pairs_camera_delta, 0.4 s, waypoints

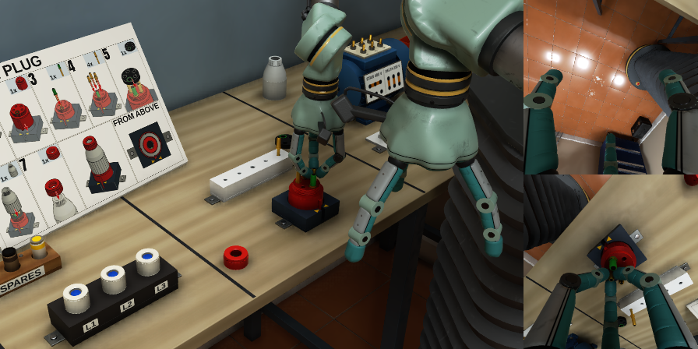R 95 -10 1229, -2 85 53, -88 -27 39, 8, tips 0 -11 146, 11 6 146, -11 6 146. L 162 51 725, -1 85 53, -7 -53 85, 142, tips 0 82 147, 71 -41 147, -71 -41 147. Camera 729, 2 -85 -53

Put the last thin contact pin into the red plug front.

R: position x=-7 y=-29 z=+2 rotation rx=+0.0 ry=+1.7 rz=+1.0 grip=+4 thumb thumb_x=+0 thumb_y=-2 thumb_z=+0 index index_x=+2 index_y=+1 index_z=+0 middle middle_x=-2 middle_y=+1 middle_z=+0 | L: position x=+0 y=+0 z=+0 rotation rx=+0.0 ry=-0.1 rz=+0.0
